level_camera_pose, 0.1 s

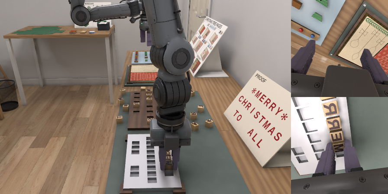R 56 425 488, 0 100 0, 100 0 1, 21. L 0 318 1421, 0 100 0, 36 0 -93, 94. Base. Camera 465, 0 43 90, 100 1 0
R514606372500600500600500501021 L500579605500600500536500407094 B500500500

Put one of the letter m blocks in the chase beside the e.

R514607372500600500600500501012
